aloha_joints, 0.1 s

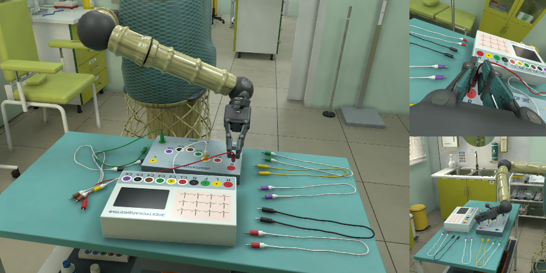R joints 102 -22 71 95 43 92 119, 594 448 119, 87 10 -48, 11 -99 0, 12. Torso joints 586. Camera 1505 591 664, -85 -22 -48, -26 97 2
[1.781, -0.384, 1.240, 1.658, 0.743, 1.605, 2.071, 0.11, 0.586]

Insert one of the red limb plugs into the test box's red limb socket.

[1.777, -0.383, 1.234, 1.662, 0.739, 1.606, 2.077, 0.00, 0.586]
